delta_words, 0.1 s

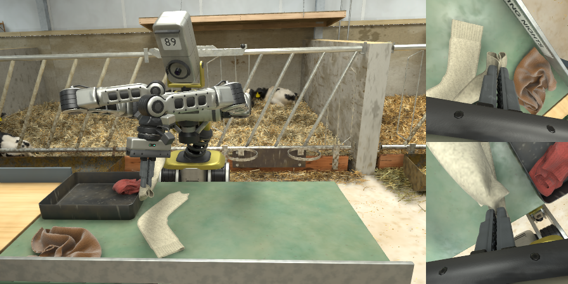R -200 380 1116, 0 100 0, -90 0 44, 3. L -193 375 804, -13 97 -22, -85 -22 -48, 4. Base. Camera 1406, -1 31 95, 100 3 0

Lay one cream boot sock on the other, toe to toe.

R left 10 down 28 away 1 tipaway 0 close 1 L left 11 down 29 tipaway 1 tipright 1 close 1 B500500500
